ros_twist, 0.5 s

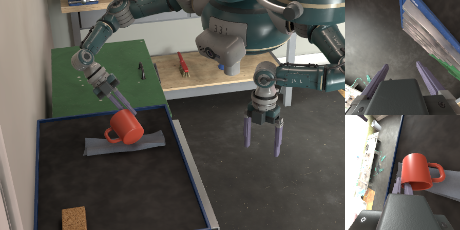R 275 -268 102, -18 63 -75, 65 -50 -57, 8. L 255 186 120, 0 0 -100, 0 -100 0, 80. Camera 1491 765 1036, -70 -50 -51, -56 83 -3

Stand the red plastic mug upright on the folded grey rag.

right_twist: {linear: {x: 0.011, y: 0.003, z: 0.025}, angular: {x: -0.53, y: 0.17, z: 0.32}}
right_gripper: {position: 0.005}
left_twist: {linear: {x: 0.000, y: 0.000, z: 0.000}, angular: {x: 0.00, y: 0.00, z: 0.00}}
left_gripper: {position: 0.080}
